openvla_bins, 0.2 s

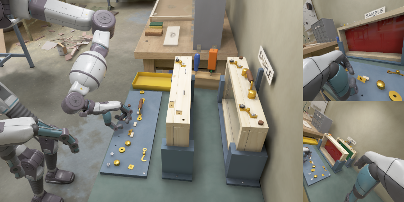R -253 134 564, 33 67 67, 88 -48 4, 119, tips 21 -14 152, 30 130 154, 6 130 155. L -122 112 1092, 51 77 39, -74 62 -27, 3, tips 24 -41 134, 27 -76 136, 9 -54 93. Base. Camera 783, -6 -78 -62

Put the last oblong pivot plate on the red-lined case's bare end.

128 128 128 128 128 128 255 128 128 128 128 128 128 128 128 128 134 133 125 128 128 128 7 128 128 128 128 128 128 128 128 128 128 128 128
